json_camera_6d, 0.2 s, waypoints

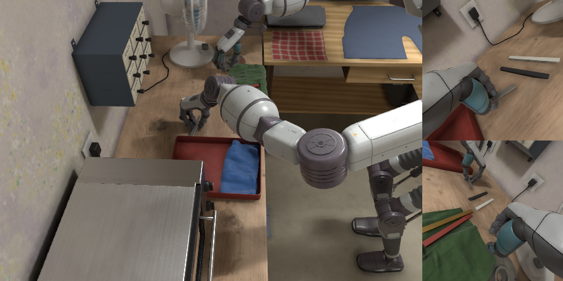R 72 -323 1620, 2 68 73, -88 36 -31, 24, tips 21 36 153, 30 80 155, 6 80 155. L -56 -66 1433, 5 68 74, 91 27 -31, 9, tips 22 -42 153, 29 -71 154, 6 -70 155. Base. Camera 1855, -4 -67 -74
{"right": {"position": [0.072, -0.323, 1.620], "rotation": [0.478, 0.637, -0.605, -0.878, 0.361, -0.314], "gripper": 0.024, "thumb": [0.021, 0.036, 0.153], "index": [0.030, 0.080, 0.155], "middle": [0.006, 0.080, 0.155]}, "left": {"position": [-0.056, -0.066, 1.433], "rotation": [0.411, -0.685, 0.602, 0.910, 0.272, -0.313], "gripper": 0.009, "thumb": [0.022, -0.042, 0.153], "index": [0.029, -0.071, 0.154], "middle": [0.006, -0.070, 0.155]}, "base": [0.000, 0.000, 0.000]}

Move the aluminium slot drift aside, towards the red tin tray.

{"right": {"position": [0.072, -0.323, 1.620], "rotation": [0.478, 0.636, -0.605, -0.878, 0.361, -0.314], "gripper": 0.023, "thumb": [0.021, 0.036, 0.154], "index": [0.030, 0.081, 0.155], "middle": [0.006, 0.080, 0.155]}, "left": {"position": [-0.056, -0.064, 1.435], "rotation": [0.411, -0.685, 0.602, 0.910, 0.272, -0.313], "gripper": 0.000, "thumb": [0.023, -0.058, 0.148], "index": [0.029, -0.060, 0.150], "middle": [0.007, -0.064, 0.152]}, "base": [0.000, 0.000, 0.000]}
